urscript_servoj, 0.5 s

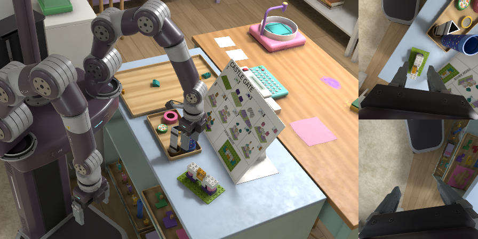R joints -12 17 31 122 0 10 12, 323 -134 148, 0 0 -100, 0 100 0, 94. L joints 14 12 39 100 0 29 -13, 394 272 186, 1 0 -100, -2 100 0, 49. Torso joints 738. Base. Camera 985 -687 1325, -41 61 -68, 79 61 7
servoj([-0.2054, 0.3049, 0.5362, 2.1340, 0.0025, 0.1685, 0.2029]) # right
rq_move(0) # right
servoj([0.2450, 0.2089, 0.6810, 1.7424, 0.0061, 0.4982, -0.2353]) # left
rq_move(123) # left
set_torso([0.738])
set_base([0.000, 0.000, 0.0000])

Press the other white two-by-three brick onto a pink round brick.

servoj([-0.2054, 0.3062, 0.5360, 2.1325, -0.0003, 0.1682, 0.2056]) # right
servoj([0.5668, -0.0483, 0.7358, 2.0344, -0.0019, 0.4191, -0.3971]) # left
set_base([0.000, 0.000, 0.0001])
